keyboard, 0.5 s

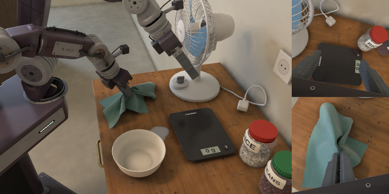R -70 633 773, 31 89 33, 79 -5 -61, 4. L 131 464 685, 60 80 -4, 14 -15 -98, 80. Camera 711, 0 65 76, 100 0 0

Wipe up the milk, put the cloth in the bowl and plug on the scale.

R> a14 r44 s79 q3 l5 z2 L> d70 f61 w4 k1 q11 l3
